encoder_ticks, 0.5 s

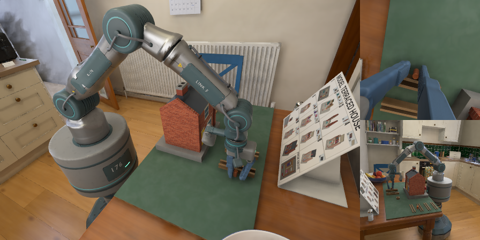R joints -15 46 88 -1 45 -84, 630 161 782, 1 -1 -100, -99 -17 0, 24. Torso joints 87. Base. Camera 774 -278 1341, -52 63 -57, 81 58 -9
1875,2574,3048,2040,2566,1090,24,87,0,0,2048

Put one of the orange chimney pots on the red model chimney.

1876,2574,3048,2043,2564,1088,5,87,0,0,2048
